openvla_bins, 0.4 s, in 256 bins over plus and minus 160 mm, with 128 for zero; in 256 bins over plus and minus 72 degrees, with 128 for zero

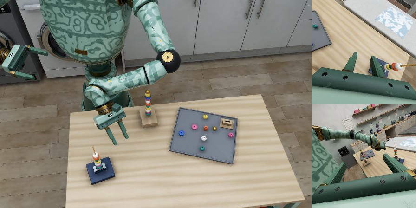R -465 -153 1225, 96 25 -9, -26 85 -47, 110. L -139 135 1209, 40 89 24, -82 46 -35, 40. Base. Camera 1204, 0 -60 -80

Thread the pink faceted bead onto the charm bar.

128 128 128 128 128 128 255 204 119 143 127 122 119 92 128 128 128
